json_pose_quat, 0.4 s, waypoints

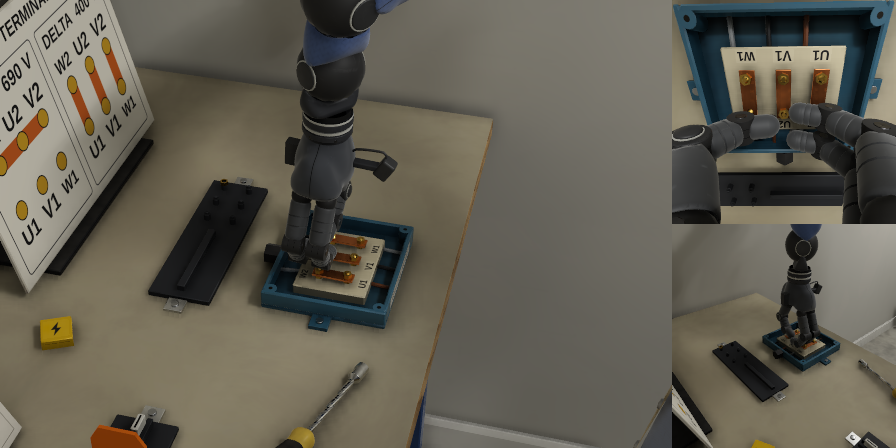R 693 -170 836, 4 1 -100, -37 93 -1, 8, tips 0 -16 159, 15 14 160, -15 14 160. Base. Camera -25 680 1718, 50 -62 -60, -77 -64 2
{"arm": {"position": [0.693, -0.170, 0.836], "rotation": [0.020, -0.187, 0.982, 0.001], "gripper": 0.008, "thumb": [0.000, -0.016, 0.159], "index": [0.015, 0.014, 0.160], "middle": [-0.015, 0.014, 0.160]}, "base": [0.000, 0.000, 0.000]}

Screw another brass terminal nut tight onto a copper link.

{"arm": {"position": [0.688, -0.166, 0.836], "rotation": [0.017, -0.554, 0.832, 0.013], "gripper": 0.007, "thumb": [0.000, -0.015, 0.159]}}
